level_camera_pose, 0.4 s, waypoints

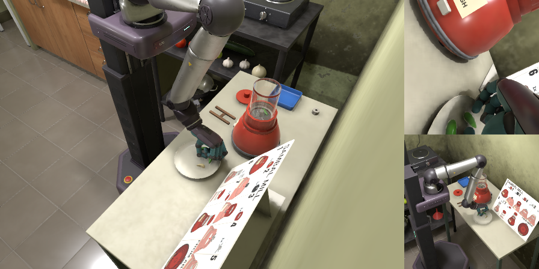R 32 798 554, -3 90 -44, 95 -11 -29, 12, tips 17 28 106, 18 66 108, 7 44 74, -10 40 67, -21 39 60. Base. Camera 803, 0 77 64, 100 0 0
R508700389497590456595489471012t500500500i500500500m500500500r500500500l500500500 B500500500

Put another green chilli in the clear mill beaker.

R508700388497590456595489471005t500505500i500495500l501500500
